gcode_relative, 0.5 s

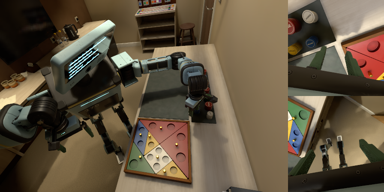R 413 -128 274, 0 0 -100, 0 -100 0, 110. L 489 443 112, 0 0 -100, 26 -96 0, 47. Base. Camera 829 62 767, -67 23 -70, 48 86 -17

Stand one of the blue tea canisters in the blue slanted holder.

T2 G91 G1 X-31.9 Y66.0 Z-29.0 A-0.2 B-0.2 C-1.3 S46.9
